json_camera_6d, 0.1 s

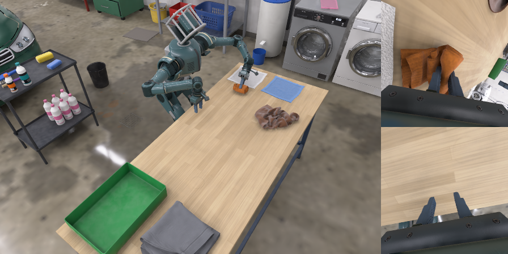R 52 -120 1857, 5 72 69, -59 58 -56, 42. L 390 -307 2176, -28 95 9, -37 -2 -93, 16. Base. Camera 1350, -4 -72 -69
{"right": {"position": [0.052, -0.120, 1.857], "rotation": [0.807, 0.380, -0.452, -0.588, 0.583, -0.561], "gripper": 0.042}, "left": {"position": [0.390, -0.307, 2.176], "rotation": [0.884, 0.296, -0.361, -0.372, -0.020, -0.928], "gripper": 0.016}, "base": [0.000, 0.000, 0.000]}

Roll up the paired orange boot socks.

{"right": {"position": [0.052, -0.120, 1.857], "rotation": [0.807, 0.380, -0.452, -0.588, 0.582, -0.561], "gripper": 0.042}, "left": {"position": [0.392, -0.309, 2.181], "rotation": [0.888, 0.290, -0.357, -0.340, -0.108, -0.934], "gripper": 0.013}, "base": [0.000, 0.000, 0.000]}
